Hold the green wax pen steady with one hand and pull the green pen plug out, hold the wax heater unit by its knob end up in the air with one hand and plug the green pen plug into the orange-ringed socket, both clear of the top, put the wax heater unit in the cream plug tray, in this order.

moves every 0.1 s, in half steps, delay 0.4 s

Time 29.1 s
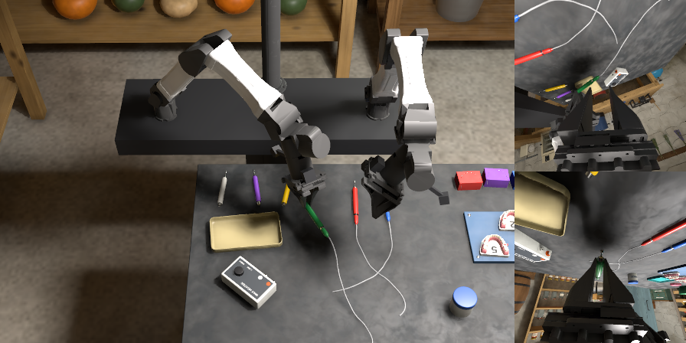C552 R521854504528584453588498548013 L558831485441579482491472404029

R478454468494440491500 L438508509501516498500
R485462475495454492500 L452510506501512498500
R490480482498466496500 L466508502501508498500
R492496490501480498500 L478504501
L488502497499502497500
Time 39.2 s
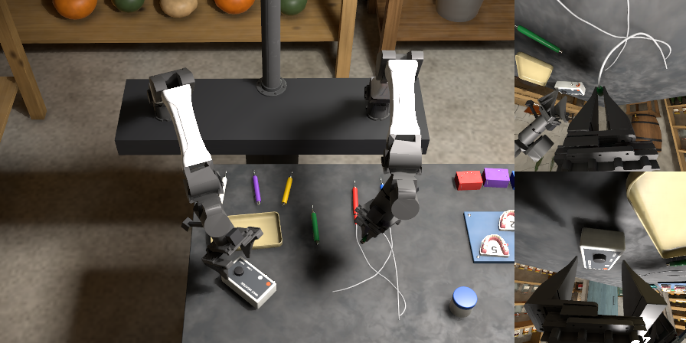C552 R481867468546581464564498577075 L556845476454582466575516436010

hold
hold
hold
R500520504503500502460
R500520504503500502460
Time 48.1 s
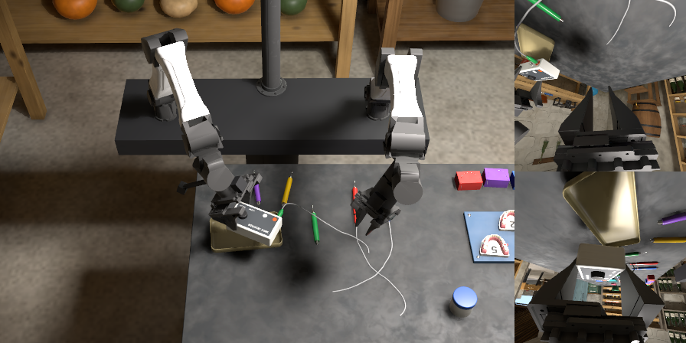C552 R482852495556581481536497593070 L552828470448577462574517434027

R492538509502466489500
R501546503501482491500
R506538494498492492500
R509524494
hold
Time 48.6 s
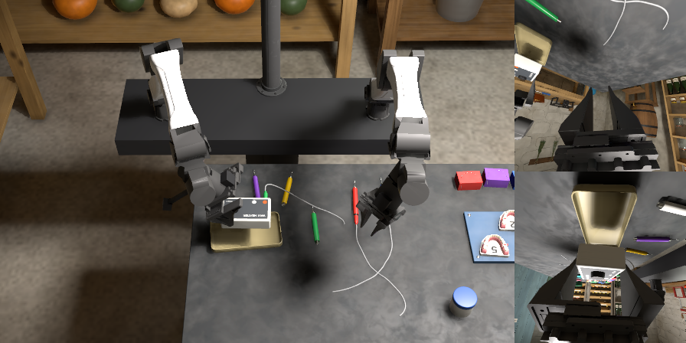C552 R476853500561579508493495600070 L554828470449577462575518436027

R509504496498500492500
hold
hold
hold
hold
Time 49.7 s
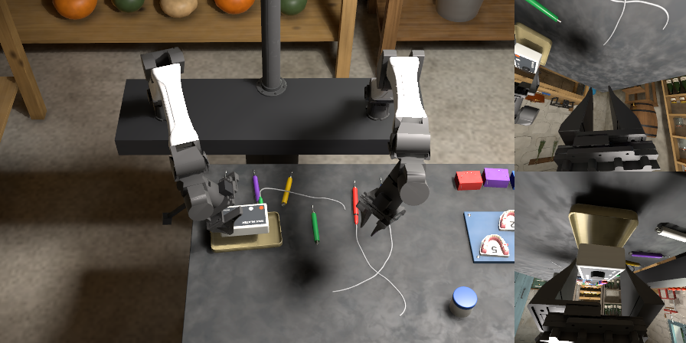C552 R475861499561578511488495599070 L554828470449577462575518436027

R509532496
R507526497
R505522499
R503520502500500496500
R502516504502500497500
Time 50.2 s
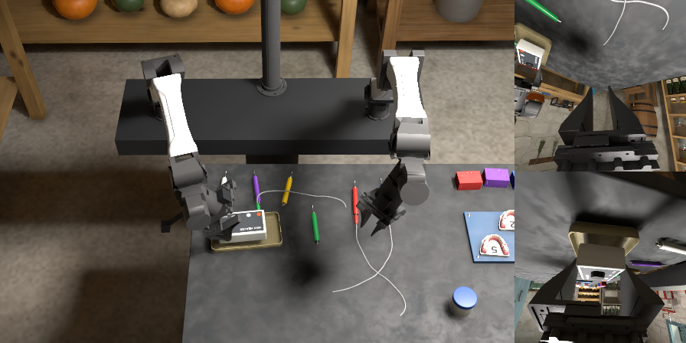C552 R474868499561578513487494599070 L554828470449577462575518436027

R499512502503500499500
R498512503
hold
hold
R498514503503500499510
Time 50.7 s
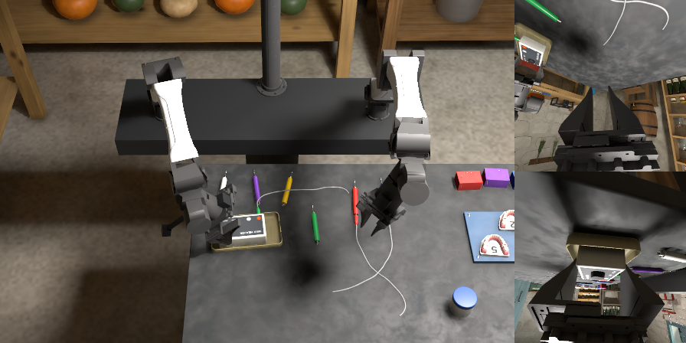C552 R474872499561578513487494599070 L554828470449577462575518436027

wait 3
R497502501501500498500
R499484495498500499500
R495468492497500498500
R491454492
R486436489
R478414486
R466398486
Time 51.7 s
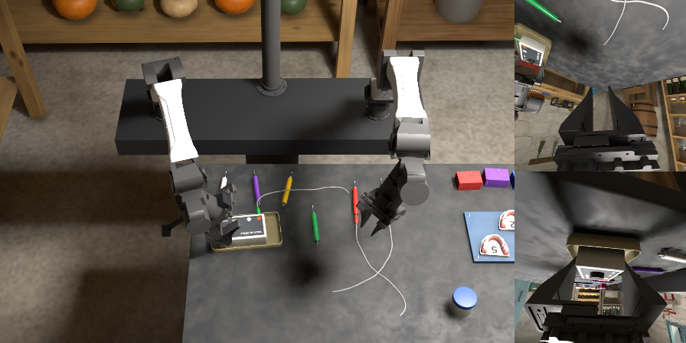C552 R473871499561578513487494599075 L554828470449577462575518436027

R450388486
R442396491
R445410494
R459432498
R478454498496500495500
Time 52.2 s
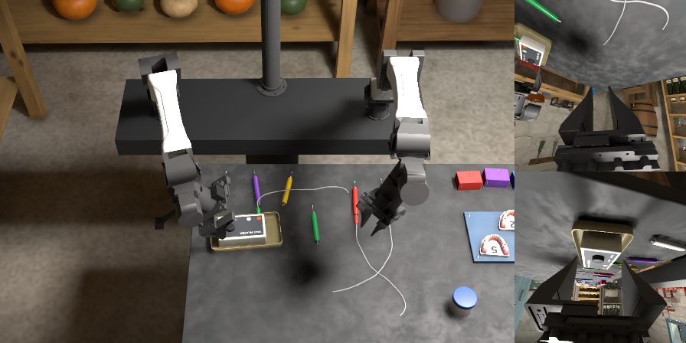C552 R469861498561578513487494599075 L554828470449577462575518436027

hold
R499480495495500497500
hold
hold
hold
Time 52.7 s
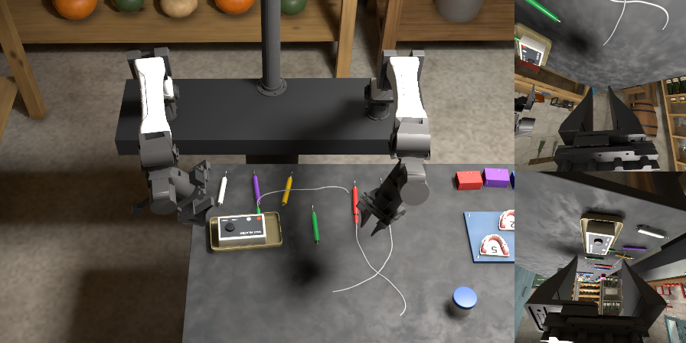C552 R459847498561578513487494599075 L554828470449577462575518436027

hold
hold
hold
hold
hold
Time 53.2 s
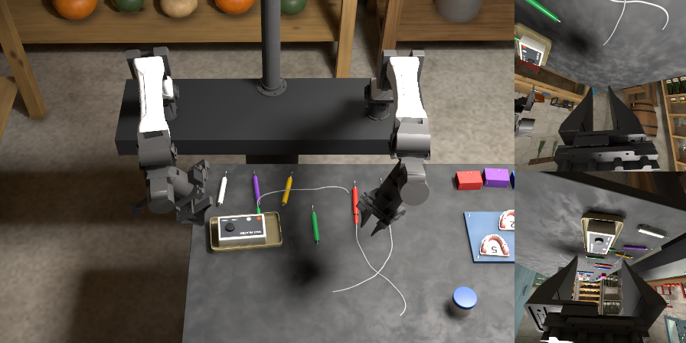C552 R459846497561578512487495599075 L554828470449577462575518436027

hold
hold
hold
hold
hold
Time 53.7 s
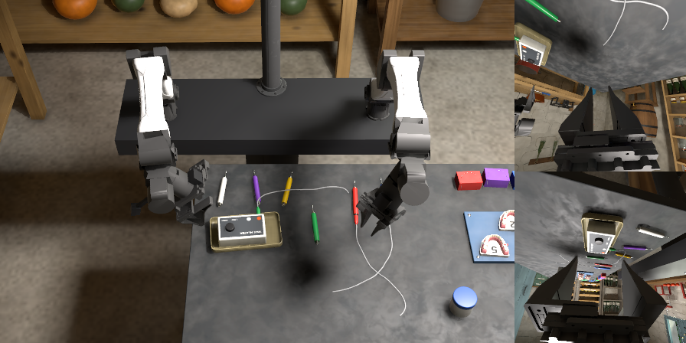C552 R459846497561578512487495599075 L554828470449577462575518436027

done
